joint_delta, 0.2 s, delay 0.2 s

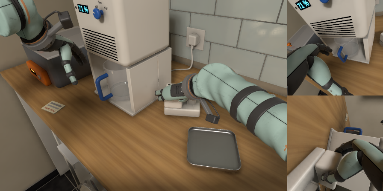R joints -48 98 67 113 138 -42 -78, 509 -391 61, 70 -12 -70, 17 98 0, 50, tips 13 8 105, 17 70 105, 3 70 105. L joints 147 29 -78 88 125 -99 136, 454 -154 200, -4 -30 -95, -99 -10 8, 81, tips 12 22 97, 18 -100 97, 3 -102 98. Torso joints 123. Camera 16 -324 425, 82 4 -57, -1 -100 -7

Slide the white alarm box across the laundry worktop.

R537432513634560422474485t500522497i500486498m500492498 L474482496534429576576500t501500500i500499500m500500500
